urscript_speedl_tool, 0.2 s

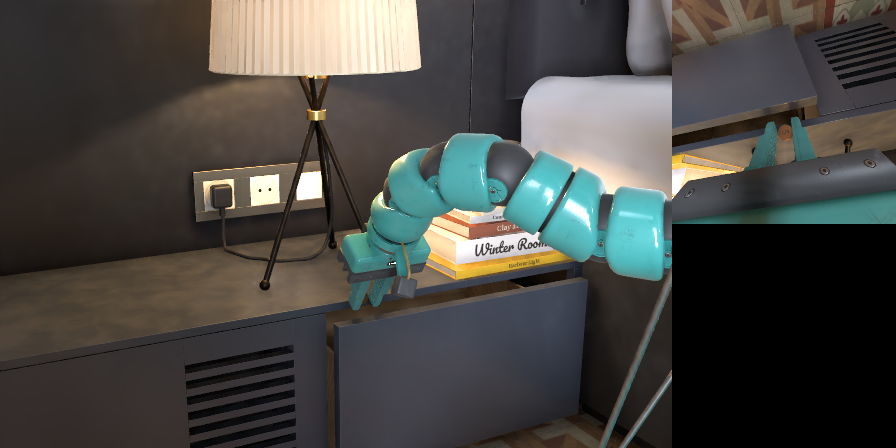R 37 373 1015, -24 83 51, -91 0 -42, 21. Camera 380, 0 25 97, 100 1 0

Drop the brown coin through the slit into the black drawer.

speedl(in_tool([0.014, 0.001, 0.020, 0.00, 0.00, 0.00]), a=5)
rq_move(176)
